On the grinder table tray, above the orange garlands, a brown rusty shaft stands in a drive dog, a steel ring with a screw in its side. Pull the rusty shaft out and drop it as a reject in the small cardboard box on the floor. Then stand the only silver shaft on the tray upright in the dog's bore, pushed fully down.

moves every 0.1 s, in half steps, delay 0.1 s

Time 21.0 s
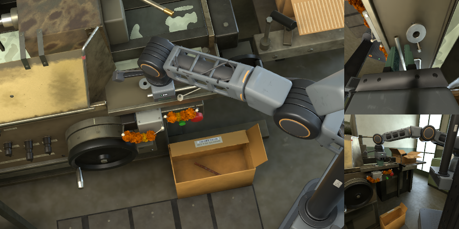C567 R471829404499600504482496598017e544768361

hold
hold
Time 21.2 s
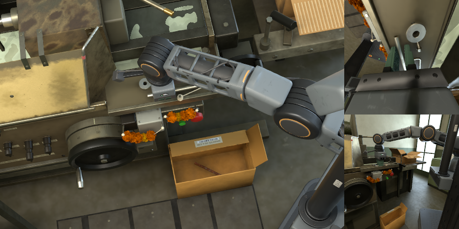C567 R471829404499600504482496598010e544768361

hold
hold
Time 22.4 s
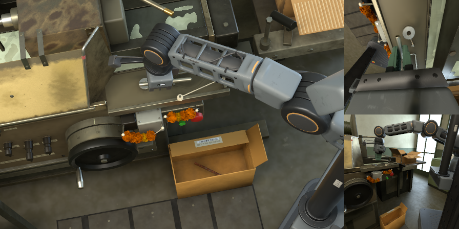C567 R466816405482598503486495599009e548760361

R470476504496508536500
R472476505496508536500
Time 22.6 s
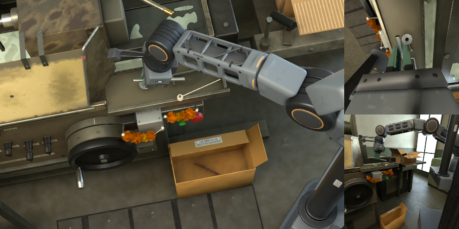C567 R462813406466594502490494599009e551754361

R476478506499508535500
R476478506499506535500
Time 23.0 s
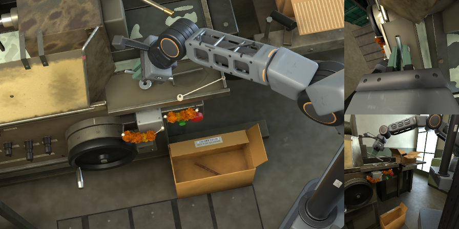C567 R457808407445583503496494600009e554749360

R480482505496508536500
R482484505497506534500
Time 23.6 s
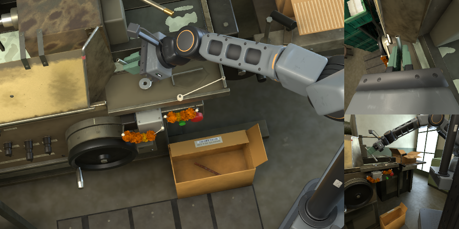C567 R452802409418557506505498600009e558744360

R491502504498504522500
R493510502500502516500
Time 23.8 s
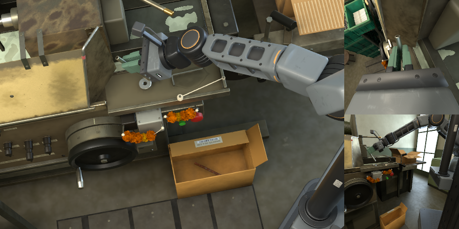C567 R451801409413549507508499600009e558744361

R496516501500502508500
R496518499
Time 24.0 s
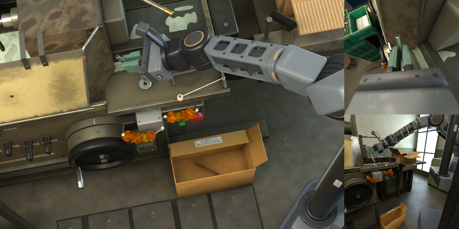C567 R451802410410543508509500600009e558745361

R499512498
hold
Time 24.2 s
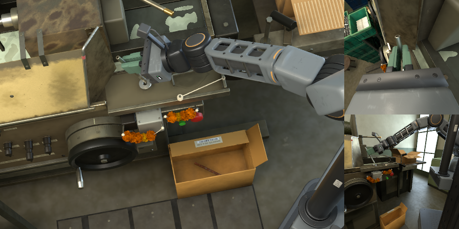C567 R450804410410542509509500600009e558746362

hold
hold
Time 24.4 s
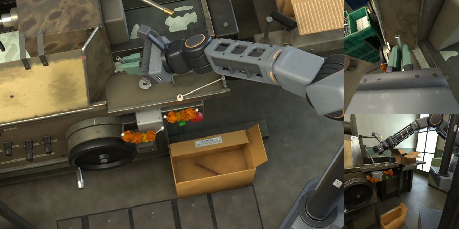C567 R451804410410543508509500600009e558746362

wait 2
R499502496
hold
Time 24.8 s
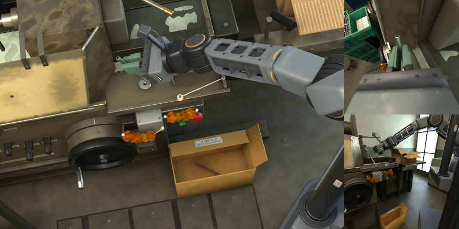C567 R451804410410543508509500600009e558746362

hold
hold
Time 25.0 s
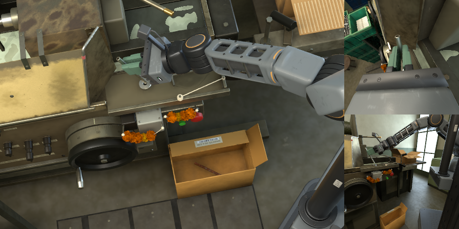C567 R451804410410543508509500600009e558745361

R498506499
R498510499
R498512499
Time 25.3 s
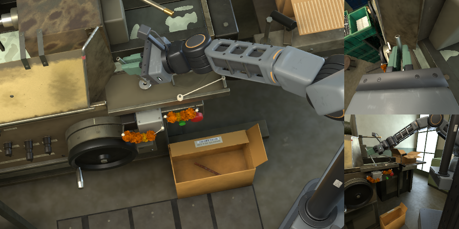C567 R451804410410543508509500600009e558746361

R499512498
R499510498
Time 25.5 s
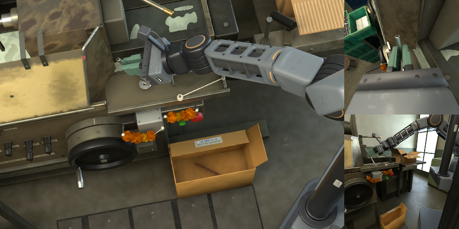C567 R450806410410543508509500600009e557746362

R497508497
R494506498
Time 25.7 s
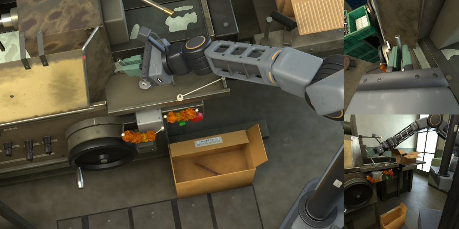C567 R451806410410543508509500600009e557746362

R492506498
R492506498499500502500
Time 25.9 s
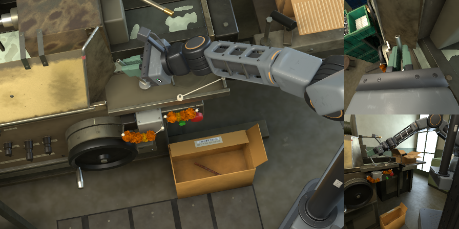C567 R450807410410543508509500600009e557747362

R499504498500500508500
R504500499500500515500
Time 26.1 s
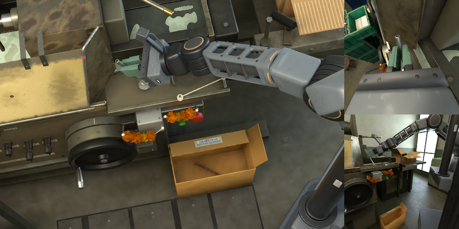C567 R449807410410542508509500600009e556747362

R509500498502500515500
R509502498502500515500
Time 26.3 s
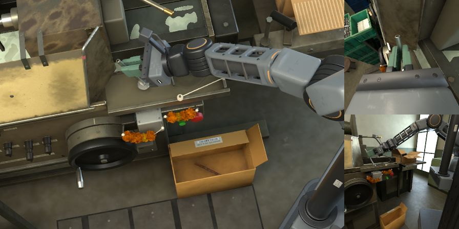C567 R450807410408537508509501600009e557747362

R509502498502500515500
R509502498503500513500
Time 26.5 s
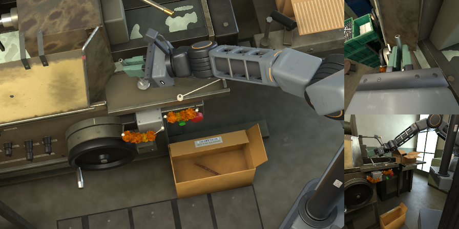C567 R451806410406532508509501600009e557747363

R511502499503500513500
R511504497501500513500
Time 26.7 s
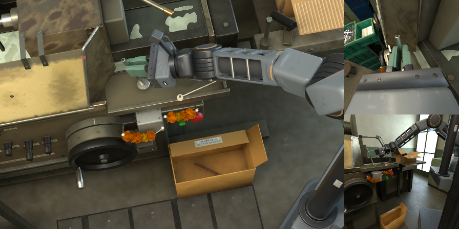C567 R452806409404527508509500600009e557747363

R511504497501500513500
R509504498501500513500
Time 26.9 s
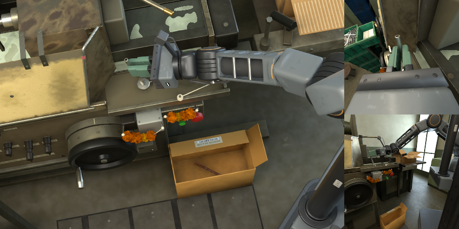C567 R453806409403521509509500600009e558747363

R509504498501500513500
R511504499503502513500
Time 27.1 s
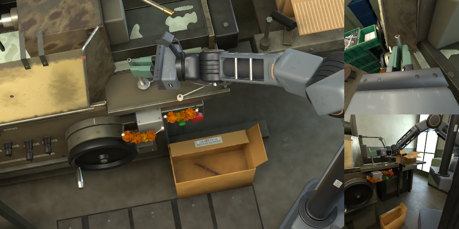C567 R455806409402516509509501600009e558747364

R509504496503502513500
R509504496501500513500
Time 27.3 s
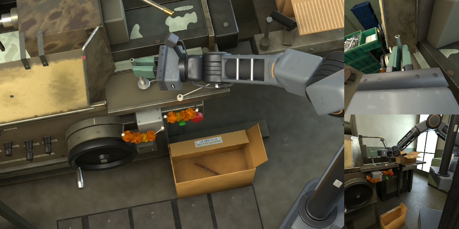C567 R456806409401511509509500600009e558747364

R507504498501500513500
R507504498501500513500
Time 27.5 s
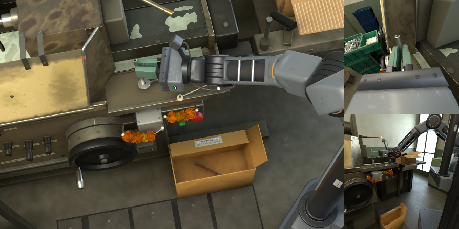C567 R457806409401506509509500600009e558748365

R505506497502500509500
R502510499
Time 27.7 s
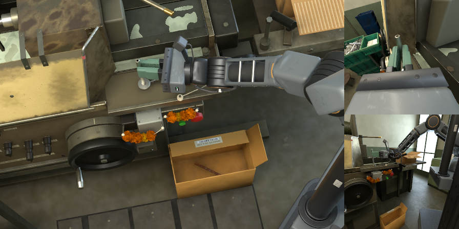C567 R458806409400501509509500600009e557749365

R498514499
R498514499
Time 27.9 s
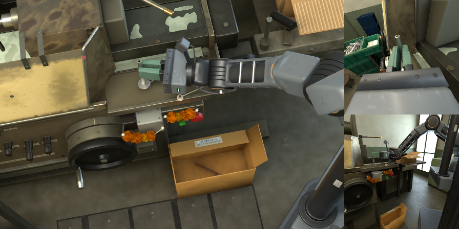C567 R458807409400500509509500600009e557750366

R499514498
hold
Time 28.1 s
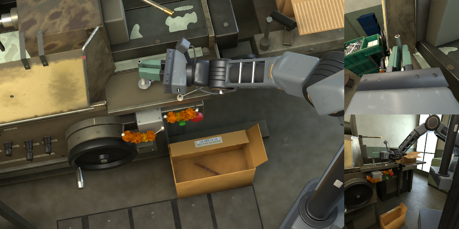C567 R459807409400499509509500600009e557750366

hold
R499510498
R499504498499500498523
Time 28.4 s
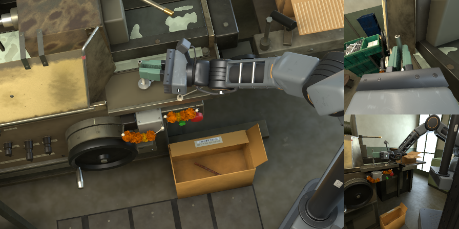C567 R459807409400499509509500600009e557750366

hold
R499502498
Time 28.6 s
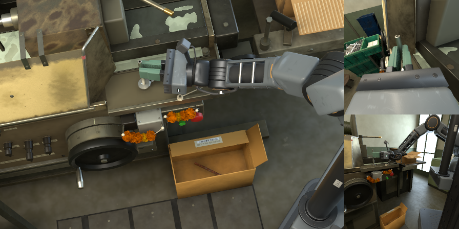C567 R459807409400499509509500600009e557750366

hold
hold
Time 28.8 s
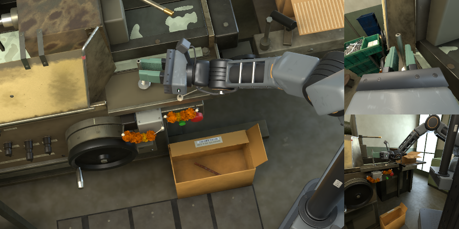C567 R459807409400500509509500600024e557750366

hold
R501502498
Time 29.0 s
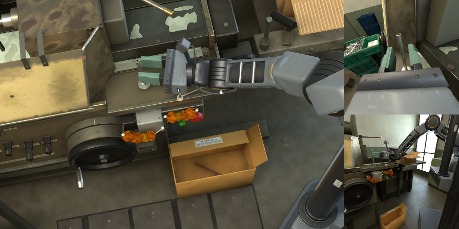C567 R459807409400500509509500600032e557750366

R513500497
R530498496
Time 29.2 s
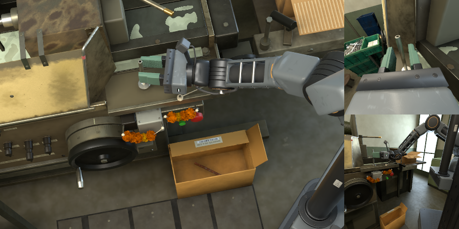C567 R459807409400500509509500600032e558749365

R556492492
R575486491
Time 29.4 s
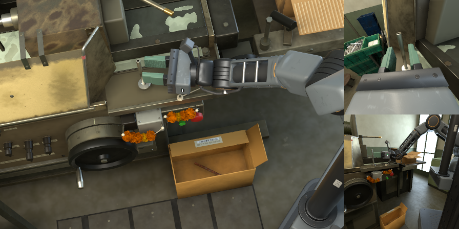C567 R462807409400500509509501600032e559747365

R573482491
R558484493
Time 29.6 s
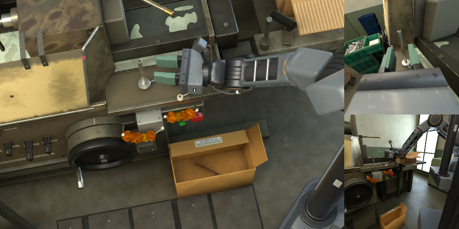C567 R473804408400500510510501600032e565740365

R530490496
R509498496
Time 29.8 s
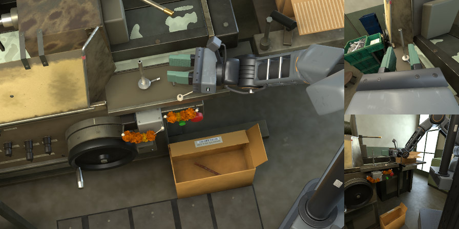C567 R478803407400500510510501600032e568737364

hold
hold
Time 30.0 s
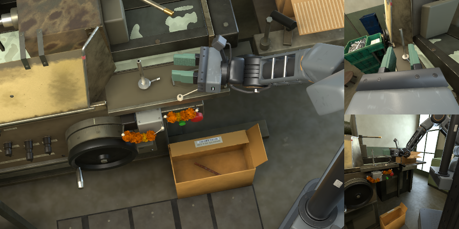C567 R479802407400500509509501600032e568737364

hold
hold
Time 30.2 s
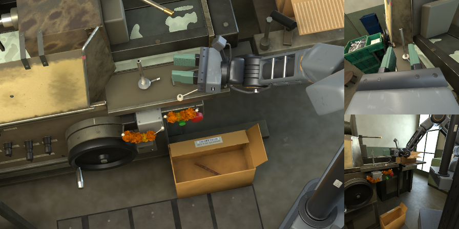C567 R479802407400500509509501600032e568737364

hold
hold
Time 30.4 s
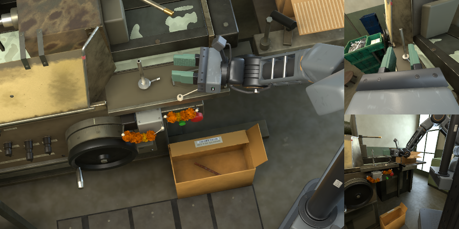C567 R479802407400500509509501600032e568737364

hold
hold
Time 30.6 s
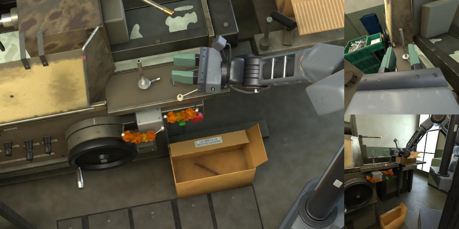C567 R479802407400500509509501600032e568737364

hold
hold
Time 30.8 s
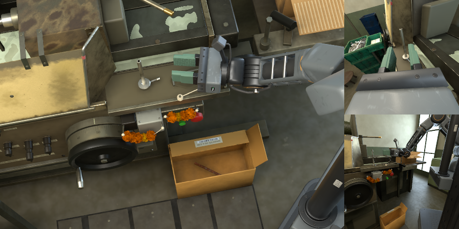C567 R479802407400500509509501600032e568737364

hold
hold
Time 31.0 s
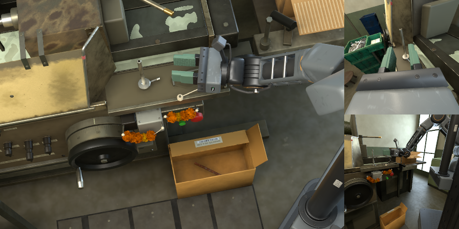C567 R479802407400500509509501600032e568737364

hold
hold
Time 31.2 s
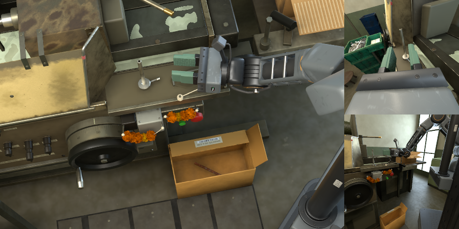C567 R479802407400500509509501600032e568737364

hold
hold
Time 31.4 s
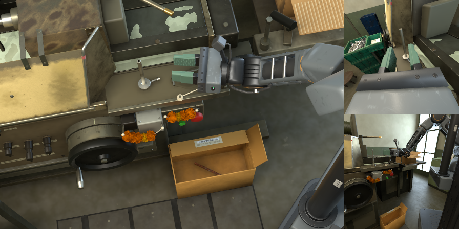C567 R479802407400500509509501600032e568737364

done
